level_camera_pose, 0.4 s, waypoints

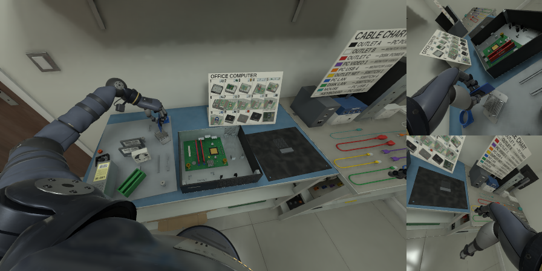R 513 354 107, 0 100 0, 37 0 93, 96, tips 15 -12 123, 21 106 124, 4 106 125, -13 107 122, -28 104 102. L -221 471 499, 7 100 2, -98 8 -18, 9, tips 15 -34 124, 24 -58 125, 6 -59 125, -10 -41 58, -21 -40 53. Base. Camera 609, 0 76 65, 100 0 0
R628589277500600500537500593096t500500500i500500500m500500500r500500500l500500500 L445618375507600502402508482009t500500500i500500500m500500500r500500500l500500500 B500500500

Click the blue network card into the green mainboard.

L465614361505600501402505483000t501489497i499506498m500506497r500499499l500499499
